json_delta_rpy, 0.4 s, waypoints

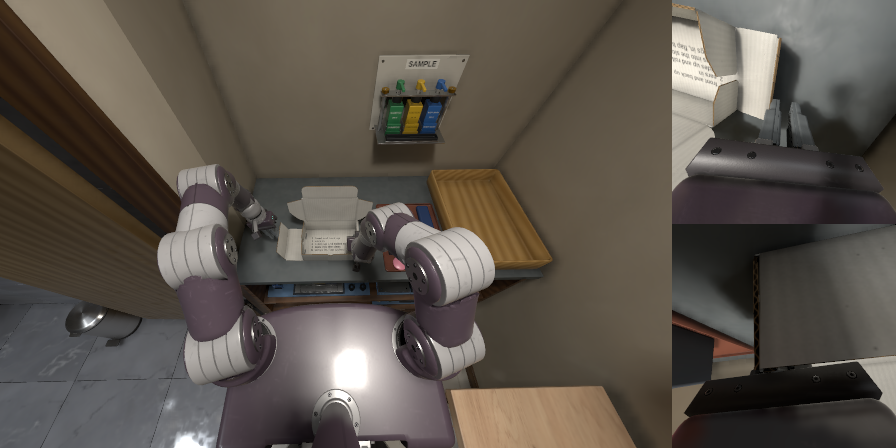R 486 -104 882, 67 -3 -74, 1 100 -3, 14. L 488 237 923, -1 -26 -97, 2 97 -26, 15. Base. Camera 12 -1 1707, 55 -1 -83, -2 -100 0

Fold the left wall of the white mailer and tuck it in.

{"right": {"position": {"x": 0.4, "y": 0.4, "z": -3.2}, "rotation": {"roll": -0.7, "pitch": -1.5, "yaw": 0.2}, "grip": 0.10}, "left": {"position": {"x": -1.8, "y": -46.3, "z": 28.2}, "rotation": {"roll": -7.3, "pitch": 0.2, "yaw": 0.0}, "grip": 0.75}, "base": {"forward": 0.0, "left": -0.2, "turn_left": 0.0}}
